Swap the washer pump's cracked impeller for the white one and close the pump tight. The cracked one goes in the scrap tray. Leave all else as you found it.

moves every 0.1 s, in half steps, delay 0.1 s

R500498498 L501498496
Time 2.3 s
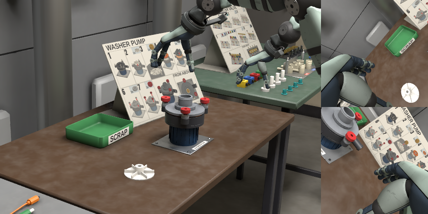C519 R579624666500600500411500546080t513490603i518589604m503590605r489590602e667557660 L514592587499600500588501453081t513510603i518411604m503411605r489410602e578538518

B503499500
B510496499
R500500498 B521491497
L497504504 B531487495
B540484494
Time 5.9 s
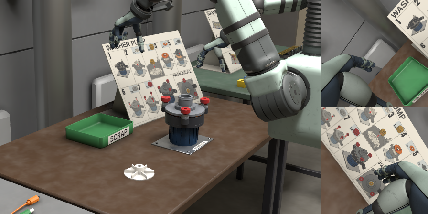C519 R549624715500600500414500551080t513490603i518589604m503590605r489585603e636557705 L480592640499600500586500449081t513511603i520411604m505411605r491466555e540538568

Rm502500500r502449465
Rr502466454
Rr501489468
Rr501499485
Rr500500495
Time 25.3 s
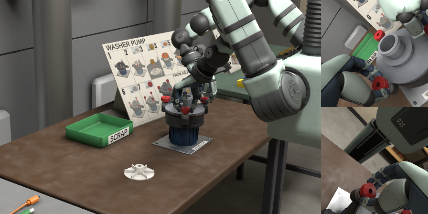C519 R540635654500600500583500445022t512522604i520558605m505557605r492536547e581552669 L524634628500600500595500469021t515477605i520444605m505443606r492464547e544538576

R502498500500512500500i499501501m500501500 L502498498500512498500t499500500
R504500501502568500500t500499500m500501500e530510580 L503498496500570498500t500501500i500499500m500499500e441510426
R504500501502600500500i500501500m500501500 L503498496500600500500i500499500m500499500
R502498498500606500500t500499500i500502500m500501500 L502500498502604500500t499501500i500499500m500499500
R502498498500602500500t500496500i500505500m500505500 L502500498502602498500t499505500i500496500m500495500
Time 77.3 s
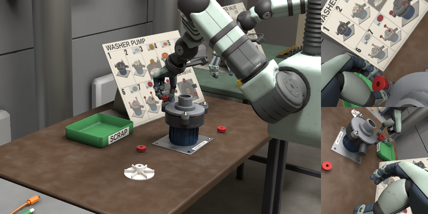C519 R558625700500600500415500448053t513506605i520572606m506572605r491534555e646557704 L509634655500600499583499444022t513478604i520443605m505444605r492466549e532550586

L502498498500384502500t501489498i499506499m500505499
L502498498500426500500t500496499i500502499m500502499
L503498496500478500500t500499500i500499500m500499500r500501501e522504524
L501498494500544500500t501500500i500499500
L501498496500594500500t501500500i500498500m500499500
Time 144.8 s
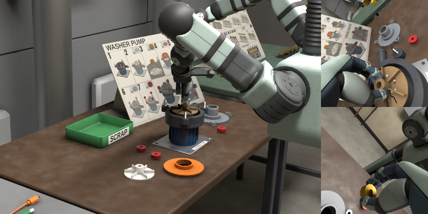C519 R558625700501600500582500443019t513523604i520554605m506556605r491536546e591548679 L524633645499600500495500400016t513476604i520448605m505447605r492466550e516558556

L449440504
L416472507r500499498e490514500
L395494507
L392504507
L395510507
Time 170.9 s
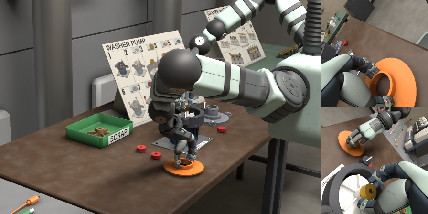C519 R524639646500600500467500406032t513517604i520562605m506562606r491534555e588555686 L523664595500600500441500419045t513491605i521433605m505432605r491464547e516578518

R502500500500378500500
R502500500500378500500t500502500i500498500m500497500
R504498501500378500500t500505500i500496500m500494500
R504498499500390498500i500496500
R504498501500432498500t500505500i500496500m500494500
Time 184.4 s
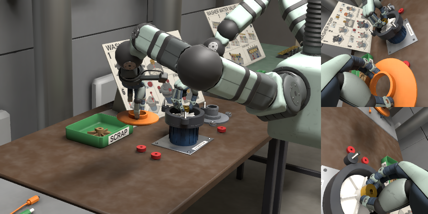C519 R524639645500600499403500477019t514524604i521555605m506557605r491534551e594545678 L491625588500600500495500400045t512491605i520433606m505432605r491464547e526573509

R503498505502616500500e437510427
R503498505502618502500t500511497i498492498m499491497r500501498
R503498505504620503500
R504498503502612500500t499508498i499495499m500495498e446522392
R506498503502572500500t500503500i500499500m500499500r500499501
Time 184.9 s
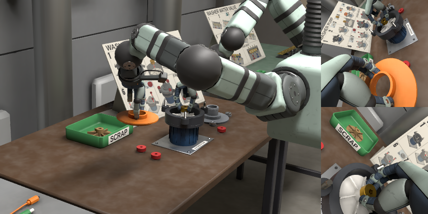C519 R524640644499600500432500573019t514523604i520554605m505556605r491534548e580548654 L491625588500600500495500400045t512491605i520433606m505432605r491464547e526573509

R508498503500516500500t500501500i500501500m501501500
R507498505500450500500t501500500i500501500m500501500
R505500505500402498500i500502500m500502500
R506500503500382498500t499500499m500502500
R504502501498382498500t498498499i500503499m500504500e558498617
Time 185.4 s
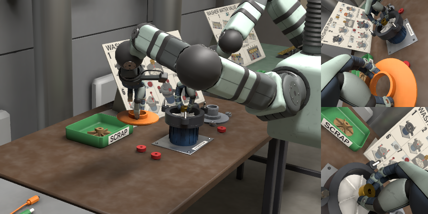C519 R525639645500600500416500554024t515521605i521557606m505558605r491533549e586546666 L491625588500600500495500400045t512491605i520433606m505432605r491464547e526573509

R504502499498382498500t498495499i500506499m500504500r500500502e561494585
R503498496498382500500t498496500i499505499r500500504e551496559
R503494494498378502500r500500504
R502494498498376502500i499500500r500500504
R502498502498376500500
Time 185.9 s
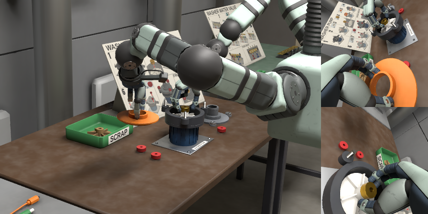C519 R525639645500600501412501452033t513517604i520564605m505562605r491533553e596549685 L491625588500600500495500400045t512491605i520433606m505432605r491464547e526574509

R500498502498374500500r500500502
R500498500498374500500
R502498498498378500500 Lt502484498
R502498498498376500500
R502500500500378500500m500498500
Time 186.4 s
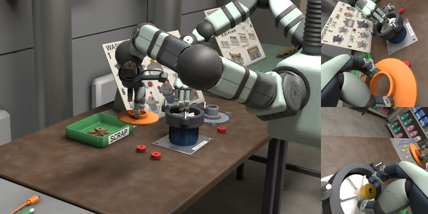C519 R524639645499600500505500400033t513517604i520562605m505562605r491533555e581558681 L491625588500600500495500400045t513491605i520433606m505432605r491464547e526574509

R504500501500378500500t500504500i500496500m500495500
R504500501500384498500m500495500
R504498501500422498500t500504500m500495500
Rt500503500i500496500m500495500
R506498503500496500500t500503501m500500499
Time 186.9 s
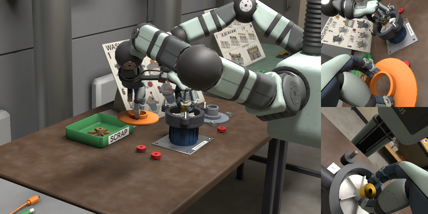C519 R524639645500600500582500442024t513521604i520558605m505557606r491533555e569565667 L491625588500600500495500400045t513491605i520433606m505433605r491464547e526573509

Rt500503500i500496500m500501499
R504500503500506500500t499500500i500501500m500499499
R504500501500546500500t501505498i500499499m500495499
R506500501502592500500t502510497i499496499m500492498r500500498
R506498503500616500500t502513497i499494499m500492498 Lt500484498
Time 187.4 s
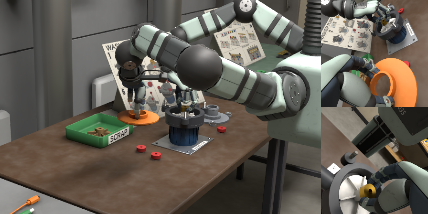C519 R524640645500600500567500426022t512521604i520557605m505556605r491533555e573562673 L491625588500600500495500400045t513491605i520433606m505433605r491464547e526573509

R508498503500622500500t503514497r500500497
R506498501500624500500
R506498501500624500500m499491497r500500498e573468550
R506500501500622502500r500500498
R506500501502624502500
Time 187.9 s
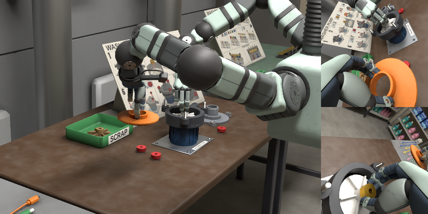C519 R524639645500600500465500406020t512523604i520556605m505556605r491533552e592553687 L491625588500600500495500400045t513491605i520433606m505432605r491464547e526574509

R506500501502624500500i499494498m500492497r500500498
R506500501502624500500e514458452
R506500501502622500500r500501498e489472445
R506500501502620502500e462494449
R504500501502618502500e439510440
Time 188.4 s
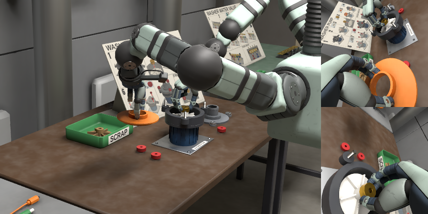C519 R524639645501600500401501490020t513524604i519557605m505556605r491534549e593546677 L491625588500600500495500400045t513491605i520433606m505432605r491464547e526573509

R504498501502616502500
R502498500504620503500r500501499e437508376
R502498500504620503500t500511497m500494498
R502498500501588504500t500505499i500497500m500498500
Rt500501500i500501500m500501500r500499501
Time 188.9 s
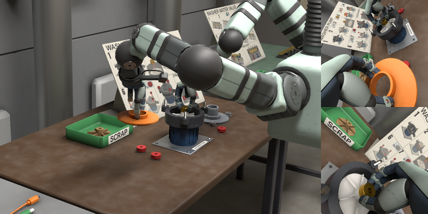C519 R525640644501600500441500581020t513523604i519556605m505555605r491535548e579549652 L491625588500600500495500400045t513491605i520433606m505432605r491464547e526573509

R504498503500474500500t501500500r500499501
R503500505500418498500t501500500i500502500m500501500
R504500503498386498500t501500500m500501500
R504500501498382498500t500499500i500502500m500503500
R504500501498384500500t500496500i500504500m500505500e561496599
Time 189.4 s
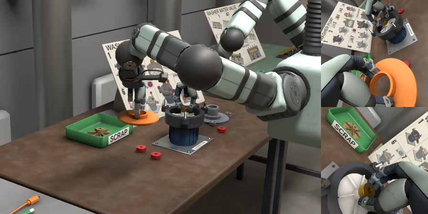C519 R525640645501600500414501551024t514521605i520559605m505556605r491534548e585546664 L491625588500600500495500400045t513491605i520433606m505432605r491464547e526573509

R504500499498384500500i500504500e559490562
R503496496498382500500e539506557
R503494496496378499500t499498500i500501500r500500503
R500496502496376499500i500499500m500501500r500500504
R499498504496376499500r500499505
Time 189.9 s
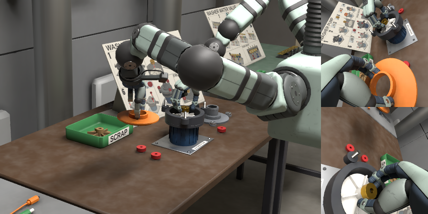C519 R525639645501600501419501441032t514517605i520563605m505561605r491534550e595550687 L491625588500600500495500400045t513491605i520433606m505432605r491464547e526574509

R502500502498376500500r500500504
R502500500498376500500
R502498498498376500500r500500502
R504498501498378500500 Lt499484498
R504500501500380500500t499505500i500497500m500496500
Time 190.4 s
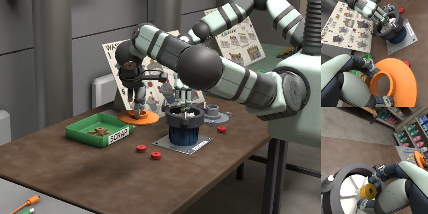C519 R524639645500600500519500402033t513517605i520562605m505562605r491534555e579560679 L491625588500600500495500400045t513491605i520433606m505432605r491464547e526574509

R504500501500380498500t499506500i500496500m500495500
R504498499500406498500i500496500m500495500
R504498501500452498500t500506500i500496500m500494500
R506498503500514500500t500500499i500496500m500500499
R506500503500574502500i500495500
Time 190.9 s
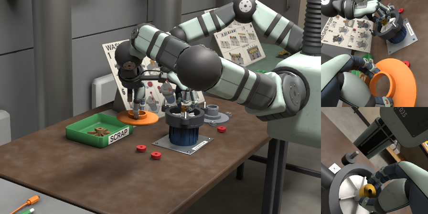C519 R524640645500600500581500441023t512522605i520557605m505557606r491534555e570565668 L491625588500600500495500400045t511491605i520433606m505432605r491464547e526573509

R506500503500610502500t501505499i500499500m500497499 Lt502484498
R504498503500620500500t501512498i500498499m500493499r500500499
R502498500500622500500t502517496i499496498m500491498r500500497
R502498498502624500500i499494498m500490497e572470556
R502498498502624502500m500489496
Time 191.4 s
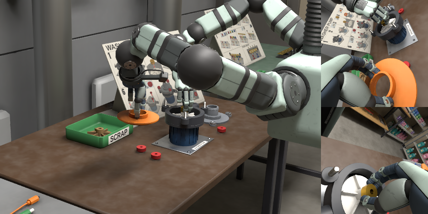C519 R525640646501600500495500400019t513525604i520556605m505558606r491534554e587556685 L491625589500600500495500400045t512491605i520433606m505432605r491464547e526574509

R502498500502620502500r500500498
R502498502500622502500i499495499m499490496r500500498
R502498502500622502500r500500498
R501500504502622502500e497462441
R501500504504620501500t500512496r500500498e471484443
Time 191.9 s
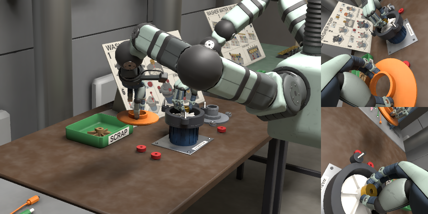C519 R525640645501600499408500460019t514525604i520556605m505558606r492534551e596546681 L491625588500600500495500400045t512491605i520433606m505432605r491464547e526573509

R501500506504618501500e447504441
R503500507502614502500e439502413
R503498507502612502500t498512496r500501498
R503498505504618503500
R503498505504608501500t498509498i499496499m500494498r500500499
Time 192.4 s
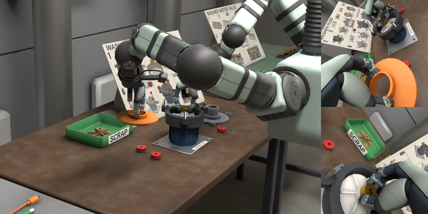C519 R524640644500600499413501550019t515524604i520556605m505556605r491534549e585546664 L491625588500600500495500400045t512491605i520433606m505432605r491464547e526573509

R505498505502566500500t500503500i500499500m500499500r500499501
R505498505500510500500t501501500i500501500m500501500
R507500505500446498500t502501499i500502500m500502500e519490548
R506500503501400496500t501501499i500502500e538486593
R506502501499382496500t499501499i500502500m500502500
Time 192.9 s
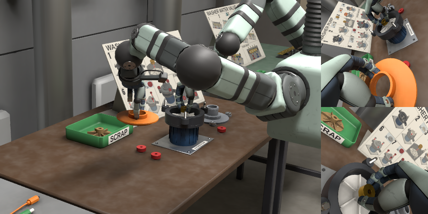C519 R525640645500600500428500569024t516521605i520557605m505557605r492533549e584546660 L491625588500600500495500400045t512491605i520433606m505432605r491464547e526573509

R504502501498380498500t499499500i500504500m500504500e557494612
R502502498498382498500t498496500i500505500m500504500r500500503e559490576 Lt502484498
R503498496498382500500t498495500i500504500r500500504e546496554
R501496496498378500500t498496500r500500504
R500496498496376499500i499500500r500500504
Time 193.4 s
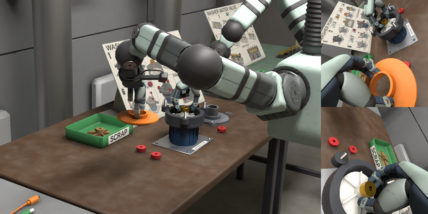C519 R525640645501600501404501471032t514518604i520563605m505562605r492533552e596546681 L491625588500600500495500400045t513491605i520433606m505432605r491464547e526573509

R500500502496374499500t499499500i500499500
R500500502498374500500
R500498500498376500500i500499500
R502498498498376500500
R502498500498378500500
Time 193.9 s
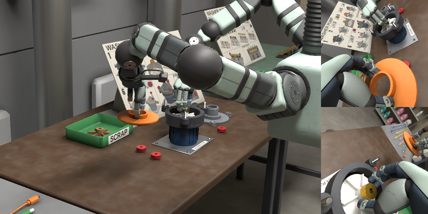C519 R524640646500600500485500401033t513517604i520563605m505562605r491533555e585557684 L491625589500600500495500400045t513491605i520433606m505432605r491464547e526573509

R504498501498376500500t499501500i500498500m500498500
R504500503500378500500t499504500i500495500m500495500
R504500501500386498500i500495500m500495500
R504498499500426498500t500504500i500495500m500495500
Rt500504500i500495500m500495500
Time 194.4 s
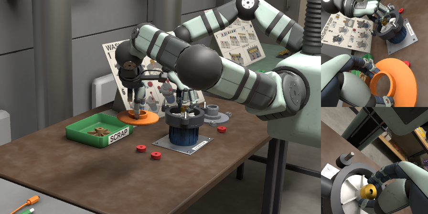C519 R524640645500600500579500439025t512520604i520558605m505558605r491533555e569565667 L491625588500600500495500400045t513491605i520433606m505432605r491464547e526573509

Rt500499500i500495500m500495500
Rt501500500i500499500m500499500
R504500503t501508498i499497499m500497498r500501500
Rt502519495i499493497m500493496r500501498
R502500502500500500500t503528490i498487496m500487494r500500497
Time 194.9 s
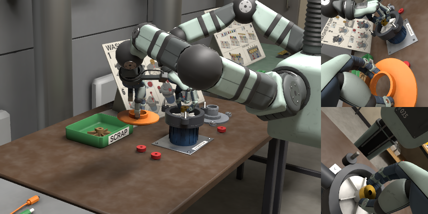C519 R524640645500600500582500442022t512521604i520555605m505556605r491534555e569565667 L491625588500600500495500400045t513491605i520433606m505432605r491464547e526573509

Rt504529489i498486495m499486494r500500498
Rt504529489i498485495m499485494r500500498
Rr500500498e503494494
Rt505528488r500500498
R504498501502522502500m500485493r500500498
